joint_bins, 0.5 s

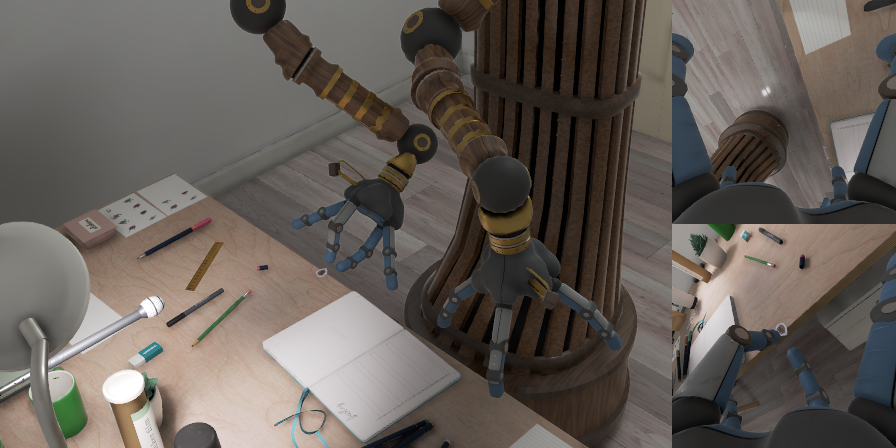R joints 18 60 -145 100 -5 -91 -41, 556 -73 13, 82 -10 -57, -56 7 -82, 21, tips 0 -21 179, 146 0 157, 0 20 178, -144 0 159. L joints -47 51 100 97 -57 -80 141, 599 380 88, -4 15 -99, 96 27 0, 195, tips 0 136 159, 137 0 162, 0 -137 162, -137 0 162. Torso joints 470. Camera 1474 898 1030, -57 -59 -57, -67 73 -10

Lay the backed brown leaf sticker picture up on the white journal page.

132 126 129 126 125 131 125 28 128 128 128 128 128 128 128 128 128 128 128 128 128 128 128 128 128 128 128 255 128 128 128 128 128 128 128 128 128 128 128 128 128
